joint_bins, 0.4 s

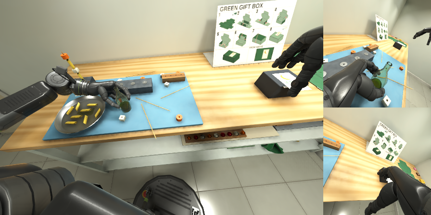R joints 122 48 -75 114 -97 98 -116, 469 -178 214, 0 0 -100, 100 0 0, 96, tips 15 -12 123, 21 106 124, 4 106 125, -13 107 122, -28 104 102. L joints 122 101 -115 114 144 -54 -3, 372 302 65, -23 -81 -53, -96 27 0, 42, tips 15 -17 124, 24 -73 125, 6 -74 125, -10 -40 65, -21 -39 58. Torso joints 181. Base. Head 20 43. Camera 151 30 396, 57 25 -79, 34 -94 -6

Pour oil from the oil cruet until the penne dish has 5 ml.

128 128 128 128 128 128 128 255 128 128 128 128 128 128 128 128 128 128 128 128 128 128 128 128 128 128 128 128 128 128 69 129 124 128 128 131 128 128 130 128 128 128 126 128 128 127 128 128 128 128 128 128
